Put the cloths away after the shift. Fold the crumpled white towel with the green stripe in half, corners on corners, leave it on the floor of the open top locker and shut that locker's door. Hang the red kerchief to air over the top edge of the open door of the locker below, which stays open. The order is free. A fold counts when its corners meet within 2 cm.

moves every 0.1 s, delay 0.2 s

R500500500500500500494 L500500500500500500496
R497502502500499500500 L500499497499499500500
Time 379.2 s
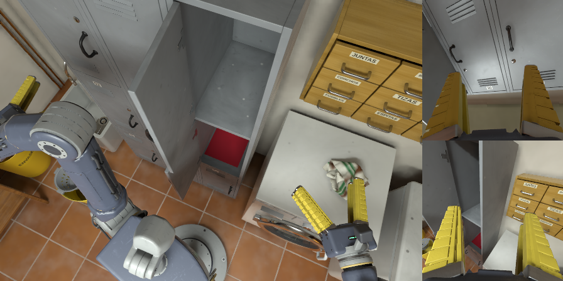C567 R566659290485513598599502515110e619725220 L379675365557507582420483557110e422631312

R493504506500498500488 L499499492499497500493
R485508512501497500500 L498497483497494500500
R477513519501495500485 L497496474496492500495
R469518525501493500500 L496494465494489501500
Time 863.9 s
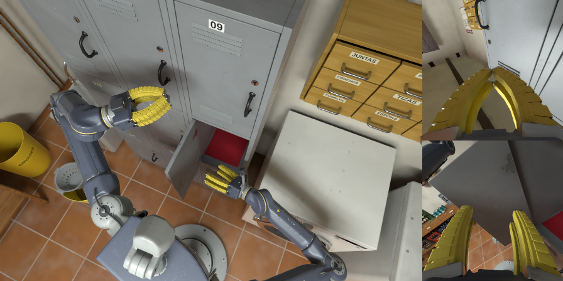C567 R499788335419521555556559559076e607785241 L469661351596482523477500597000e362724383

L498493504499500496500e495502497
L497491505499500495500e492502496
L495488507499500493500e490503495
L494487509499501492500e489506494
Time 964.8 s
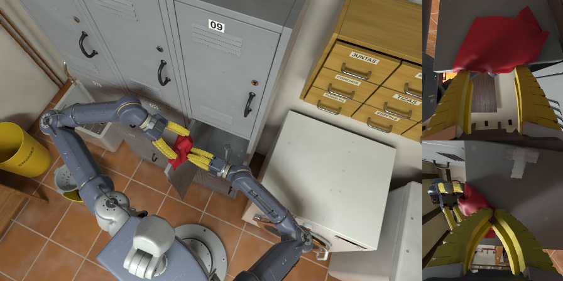C567 R475772352410500544500600500000e585801267 L467752353570565469541500591085e345743373

hold
hold
hold
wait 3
R500500500500500500510
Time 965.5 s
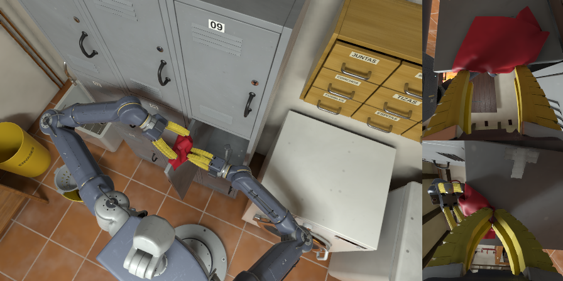C567 R475772352410500544500600500000e585801267 L467752353570565469541500591085e345743373

R500500500500500500509
hold
hold
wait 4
R500500500500500500508
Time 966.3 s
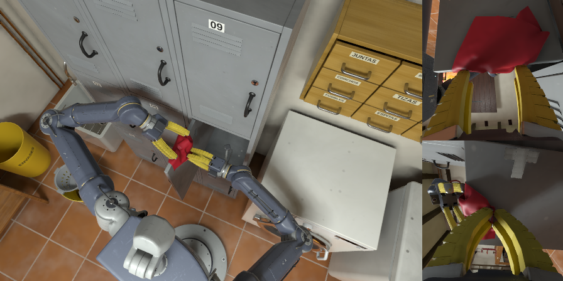C567 R475772352410500544500600500008e585801267 L467752353570565469541500591085e345743373

hold
hold
hold
R500500500500500500506
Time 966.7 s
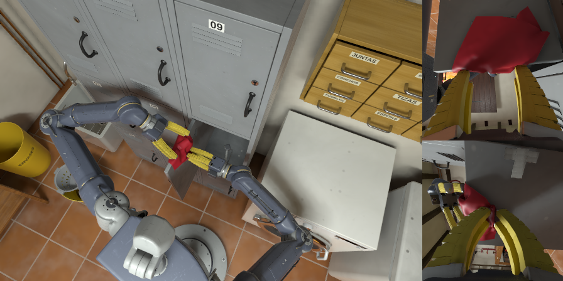C567 R475772352410500544500600500018e585801267 L467752353570565469541500591085e345743373

hold
R500500500500500500505
hold
hold
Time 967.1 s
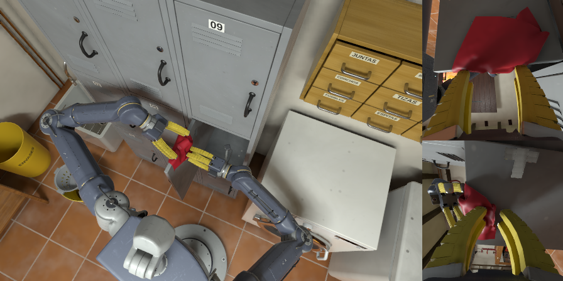C567 R475772352410500544500600500032e585801267 L467752353570565469541500591085e345743373

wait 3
R501500500
R503500499
R505501498
R506502497500500500503
R507502496
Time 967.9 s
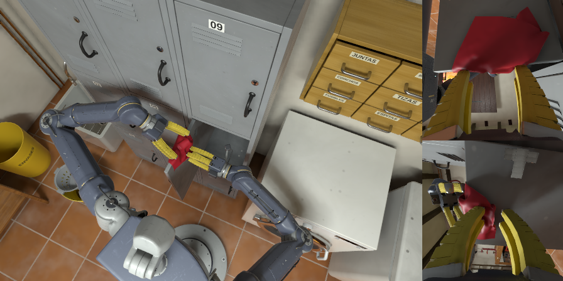C567 R476772352410500544500600500032e586801266 L467752353570565469541500591085e345743373

R507501496500500500525
R509501495
R511502494500500500533
R514502492
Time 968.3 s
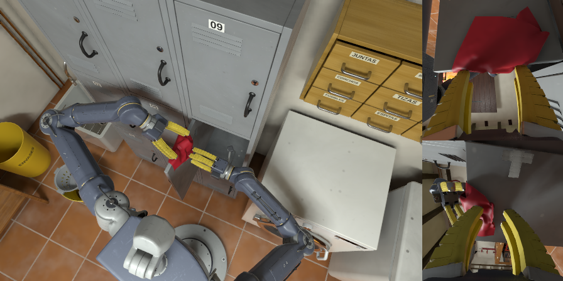C567 R479773350410500545500600500052e588801263 L467752353570565469541500591085e345743373

R516502491500500500523
R517502490
R516502491
R512502493
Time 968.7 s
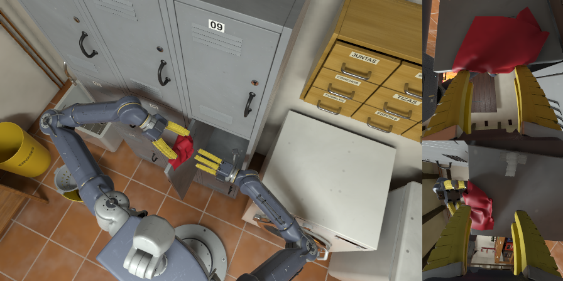C567 R485774346411500545500600500091e591802256 L467752353570565469541500591085e345743373

R508501495
hold
hold
hold
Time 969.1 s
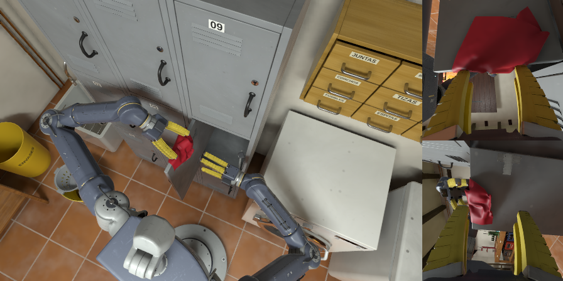C567 R490774344411500545500600500091e592803252 L467752353570565469541500591085e345743373

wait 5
L500500500
L500499500
hold
L500498500
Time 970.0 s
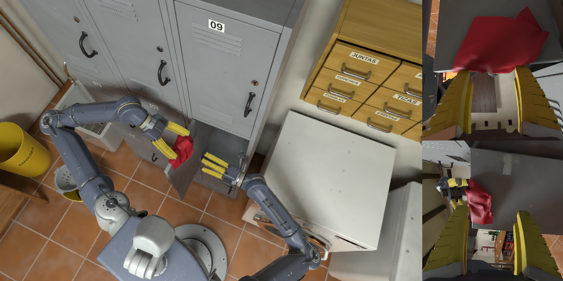C567 R490774344410500545500600500091e592803252 L467752353570565469541500591085e345743373

L500498500
L500497500
L500497500
L500497500
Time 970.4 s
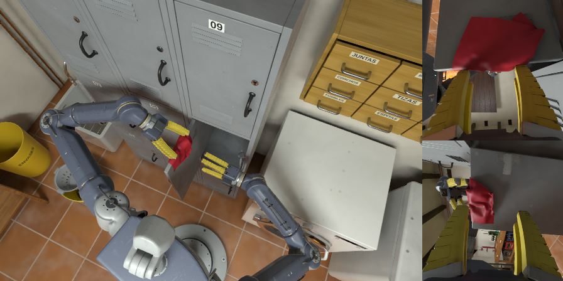C567 R490774344410500545500600500091e592803252 L467751353570565469541501591085e345743374

hold
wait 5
L500499500
L500498500
L500497500
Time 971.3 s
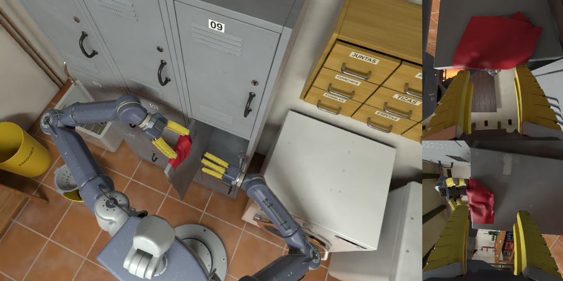C567 R490774344410500545500600500091e592803252 L467750353570565469541501591085e346743374

L500496500
L500494500
L500493500
L500493500
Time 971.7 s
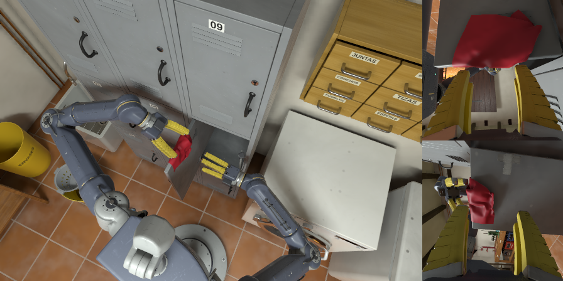C567 R490774344410500545500600500091e592803252 L467749353570565469541500591085e346743374

L500493500
hold
hold
hold
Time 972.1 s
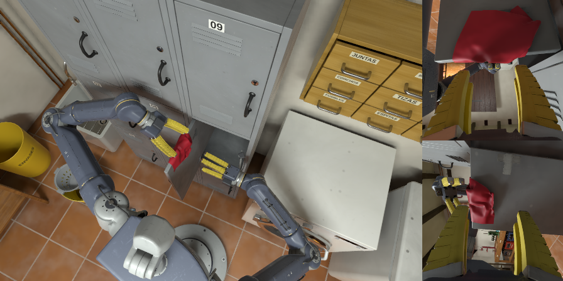C567 R490774344410500545500600500091e592803252 L467746353570565469541500591085e347742375

R503500498500500500504 L496498501500500500507
R505499496501501499510 L490494503500499499515
R509498492502502498500 L481490507
R512498488502502497512e513490485 L474487510500498499513
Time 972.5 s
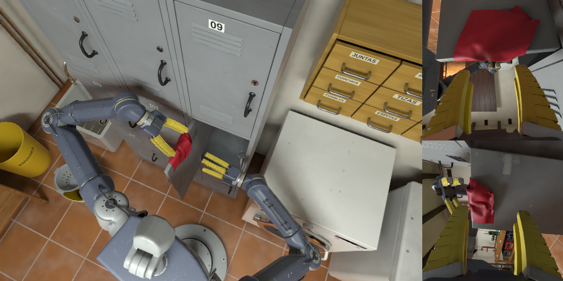C567 R491774343411500545501600500091e593803251 L465745354570564469540500592089e345741373

R515497485502502496500 L467485512500497499500
R516496483503503496503 L461484513499496499500
R515495483503503496500 L457486513499495499500
R515496483502503497500 L457489513500494499505
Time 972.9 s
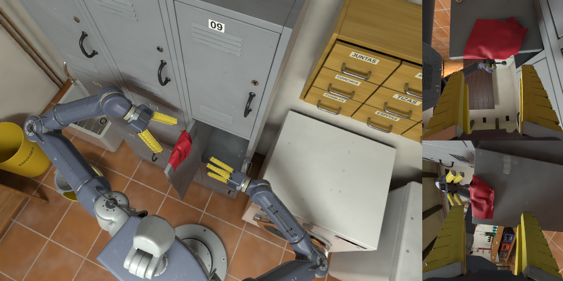C567 R497773337413503549506600504106e599799243 L452739359572563472536500593102e331735360

R514496483502503497500 L457492513500494498500e468481448
R513496483502502497505 L456494514499493498500e472485448
R513495484503502497500 L455494513499493498500e476488450
R513495484502502497500 L456494513500493498500
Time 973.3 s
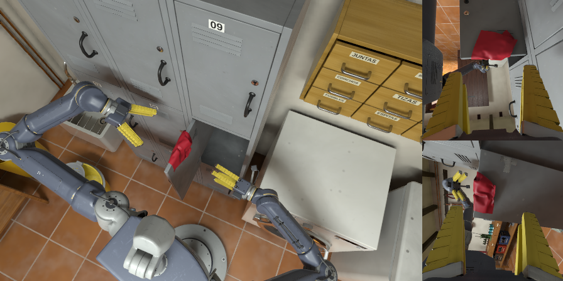C567 R503771329415506552511599506110e603795234 L434735364577560478528500596107e317727338

R512496485502502497500 L461495512500494499500
R510497488502502497500 L467496510499495499500
R507498492 L476497507499496500500
R504499494501501499500 L484498504500497500500
